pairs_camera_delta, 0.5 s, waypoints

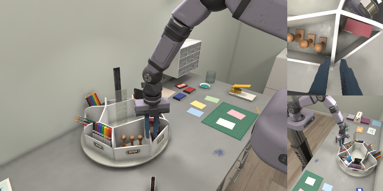R 32 163 768, 0 86 51, 98 -9 15, 22. Camera 666, -1 -87 -50

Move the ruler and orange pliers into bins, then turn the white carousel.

position x=+7 y=-3 z=+5 rotation rx=-0.1 ry=-2.2 rz=-1.2
